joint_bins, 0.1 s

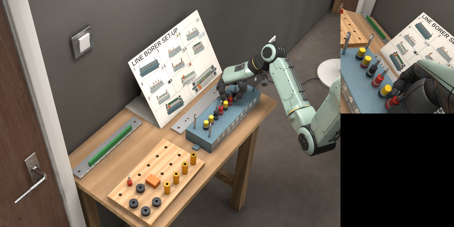R joints 42 7 105 32 -89 -51, 509 -225 101, 2 2 -100, 96 27 2, 18, tips 19 37 148, 31 75 150, 7 74 149, -14 51 69. Torso joints 721. Base. Camera 71 1035 1426, 33 -59 -73, -87 -49 0

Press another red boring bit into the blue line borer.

128 128 128 128 127 128 49 128 130 128 128 127 128 128 128 128 128 127 129 128 128 128 128
